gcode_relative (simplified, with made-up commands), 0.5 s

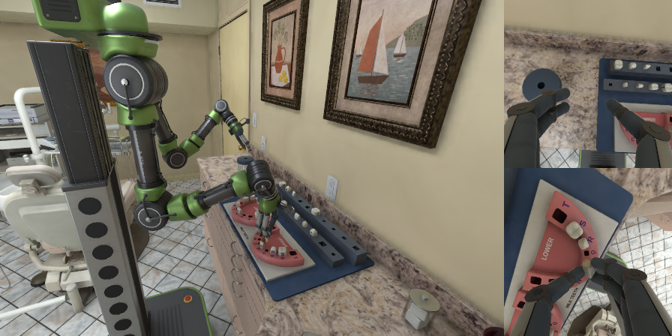R 419 -317 125, -6 -4 -100, -85 -52 8, 6, tips 0 -12 144, 12 12 147, -12 9 146. L 549 219 267, 50 0 -87, -2 -100 -1, 52, tips 0 35 145, 12 -34 147, -12 -34 147. Base. Camera 108 -921 634, 35 86 -37, 93 -38 1

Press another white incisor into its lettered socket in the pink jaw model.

T1 G91 G1 X-0.2 Y-0.8 Z-31.3 A-2.4 B-0.5 C-6.1 S0.0
T1 M100 (index) 0.0 -0.9 -0.9
T2 G91 G1 X0.0 Y0.0 Z0.0 A0.0 B0.0 C0.0 S52.3
